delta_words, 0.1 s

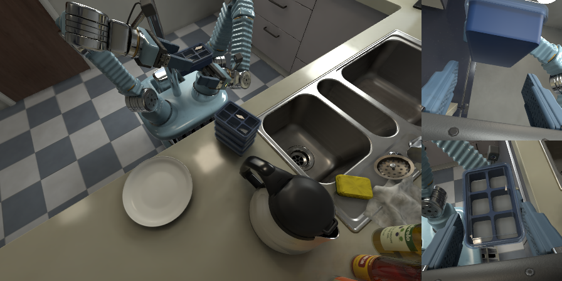R -111 351 461, 66 64 39, 52 0 -86, 71. L -80 424 479, -68 -60 -42, -52 0 85, 79. Camera 1368, -6 88 48, 100 7 0

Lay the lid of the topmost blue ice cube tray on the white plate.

R up 1 tipaway 0 close 4 L left 8 up 7 near 4
